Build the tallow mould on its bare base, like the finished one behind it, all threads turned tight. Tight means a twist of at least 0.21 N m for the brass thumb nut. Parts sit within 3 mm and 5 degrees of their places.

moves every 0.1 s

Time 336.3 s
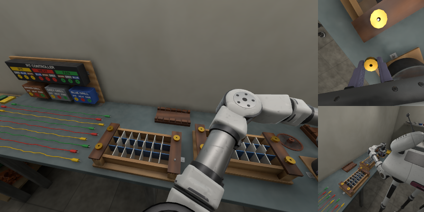C539 R641615293499600499546501589029e554553317

R474475503500486500500e477487510
R467490504500482500500e472498517
R466498504500480500500e471500517
R466501504500480501500
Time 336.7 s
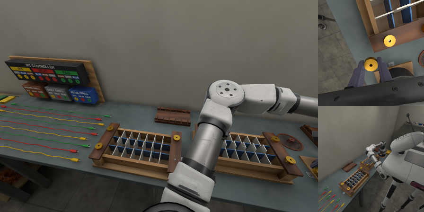C539 R629606295500600500523500597029e543550323

R466502504500481501500e471501514
R465501504500481500500e470506515
R465502505499481500500e469506514
R466501504499481501500
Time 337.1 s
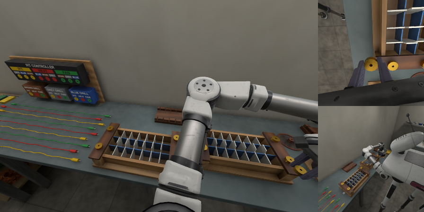C539 R614606297500600500495500600029e530550329

R466501504500481501500
R466501504500480500500e468496506
R466501504500480500500e469508509
R466501504500481500500e469510508
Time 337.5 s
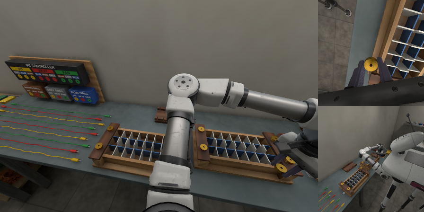C539 R600606298500600500467500594029e517550332

R466501504500481501500
R466501504500481501500
R466501504500481500500
R466501504500481500500
